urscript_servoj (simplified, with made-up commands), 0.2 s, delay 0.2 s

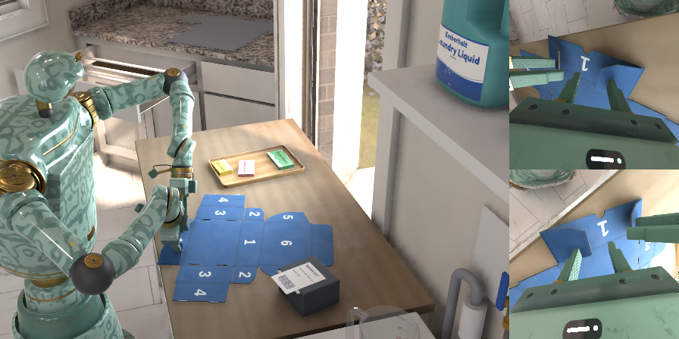R joints 78 38 -78 117 104 -82 98, 432 -48 45, 0 45 -89, 0 89 45, 50. L joints 110 37 -116 120 104 -48 91, 420 52 47, 1 -47 -88, 0 88 -47, 50. Torso joints 260. Base. Camera 813 -1419 1057, -10 86 -49, 99 9 -3
right: servoj([1.3666, 0.6710, -1.3630, 2.0339, 1.8084, -1.4379, 1.7148])
right: rq_move(140)
left: servoj([1.9209, 0.6514, -2.0208, 2.0922, 1.8154, -0.8391, 1.5897])
left: rq_move(140)
set_torso([0.260])
set_base([0.000, 0.000, 0.0000])

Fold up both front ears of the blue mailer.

right: servoj([1.4593, 0.6846, -1.3805, 2.0534, 1.9021, -1.5193, 1.7724])
left: servoj([2.0096, 0.6582, -2.0230, 2.1124, 1.9206, -0.9372, 1.6089])
set_base([0.000, 0.000, -0.0002])
